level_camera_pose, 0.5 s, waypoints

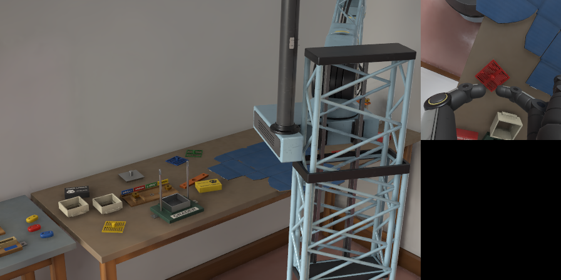R 574 1018 2473, 0 100 0, -87 0 49, 18, tips 0 -22 158, 30 125 156, 0 19 160, -30 125 157. Base. Camera 1078, 0 38 93, 100 0 0
R644755868500600500413500549018t500500500i500500500m500500500r500500500 B500500500

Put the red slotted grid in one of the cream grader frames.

R642765869500600501412500548019r500500499
